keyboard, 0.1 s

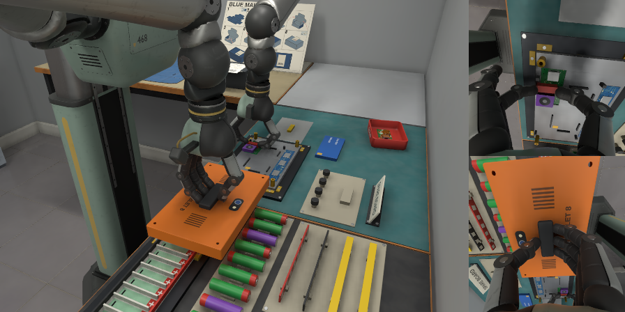R -43 373 521, 1 100 0, -91 1 41, 18, tips 0 -19 145, 23 18 147, 0 17 147, -23 17 146. L 44 450 830, -6 100 1, 91 6 -40, 25, tips 0 22 129, 23 -78 145, 0 -21 131, -23 -89 140. Base. Camera 467, -1 50 86, 100 1 0

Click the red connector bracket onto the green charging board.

R> x15 L> z3 thumb 0 1 0 middle 0 -2 0
